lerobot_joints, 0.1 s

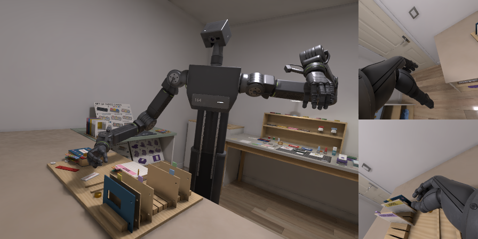R joints -3 30 7 77 112 -40 0, 517 -330 127, 41 89 -20, 89 -44 -14, 8, tips 13 29 104, 20 49 106, 5 50 105, -8 34 55, -18 33 50. L joints -45 82 68 133 80 -81 36, 396 360 419, 0 0 -100, -100 0 0, 81, tips 13 10 103, 18 -89 104, 3 -90 105, -11 -90 102, -24 -88 86. Torso joints 846. Base. Camera 1102 124 400, -95 -27 -12, -29 95 10
{"right_j1.pos": -3.3, "right_j2.pos": 30.3, "right_j3.pos": 7.4, "right_j4.pos": 77.3, "right_j5.pos": 112.1, "right_j6.pos": -39.6, "right_j7.pos": -0.5, "right_grip.pos": 10, "right_thumb_x.pos": 12.6, "right_thumb_y.pos": 29.1, "right_thumb_z.pos": 104.3, "right_index_x.pos": 20.1, "right_index_y.pos": 49.2, "right_index_z.pos": 105.5, "right_middle_x.pos": 5.2, "right_middle_y.pos": 49.6, "right_middle_z.pos": 104.8, "right_ring_x.pos": -8.2, "right_ring_y.pos": 34.1, "right_ring_z.pos": 55.3, "right_little_x.pos": -18.3, "right_little_y.pos": 33.2, "right_little_z.pos": 49.7, "left_j1.pos": -44.9, "left_j2.pos": 82.3, "left_j3.pos": 68.3, "left_j4.pos": 132.7, "left_j5.pos": 79.9, "left_j6.pos": -80.8, "left_j7.pos": 36.0, "left_grip.pos": 100, "left_thumb_x.pos": 12.6, "left_thumb_y.pos": 10.4, "left_thumb_z.pos": 103.3, "left_index_x.pos": 17.7, "left_index_y.pos": -89.1, "left_index_z.pos": 104.2, "left_middle_x.pos": 3.3, "left_middle_y.pos": -89.6, "left_middle_z.pos": 105.2, "left_ring_x.pos": -10.5, "left_ring_y.pos": -90.1, "left_ring_z.pos": 102.1, "left_little_x.pos": -23.6, "left_little_y.pos": -87.9, "left_little_z.pos": 85.7, "t1.pos": 845.6, "forward.pos": 0.0, "left.pos": 0.0, "turn_left.pos": 0.0}

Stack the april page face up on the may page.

{"right_j1.pos": 5.3, "right_j2.pos": 21.6, "right_j3.pos": 6.3, "right_j4.pos": 69.2, "right_j5.pos": 111.9, "right_j6.pos": -40.5, "right_j7.pos": -13.8, "right_grip.pos": 9, "right_thumb_x.pos": 12.6, "right_thumb_y.pos": 28.8, "right_thumb_z.pos": 104.4, "right_index_x.pos": 20.1, "right_index_y.pos": 49.2, "right_index_z.pos": 105.5, "right_middle_x.pos": 5.2, "right_middle_y.pos": 49.7, "right_middle_z.pos": 104.8, "right_ring_x.pos": -8.2, "right_ring_y.pos": 33.9, "right_ring_z.pos": 55.3, "right_little_x.pos": -18.2, "right_little_y.pos": 33.1, "right_little_z.pos": 49.5, "left_j1.pos": -44.8, "left_j2.pos": 82.2, "left_j3.pos": 68.4, "left_j4.pos": 132.8, "left_j5.pos": 79.9, "left_j6.pos": -80.9, "left_j7.pos": 36.0, "left_grip.pos": 100, "left_thumb_x.pos": 12.6, "left_thumb_y.pos": 10.4, "left_thumb_z.pos": 103.3, "left_index_x.pos": 17.7, "left_index_y.pos": -89.1, "left_index_z.pos": 104.2, "left_middle_x.pos": 3.4, "left_middle_y.pos": -89.6, "left_middle_z.pos": 105.2, "left_ring_x.pos": -10.5, "left_ring_y.pos": -90.1, "left_ring_z.pos": 102.1, "left_little_x.pos": -23.6, "left_little_y.pos": -87.9, "left_little_z.pos": 85.7, "t1.pos": 845.7, "forward.pos": 0.0, "left.pos": 0.1, "turn_left.pos": 0.0}
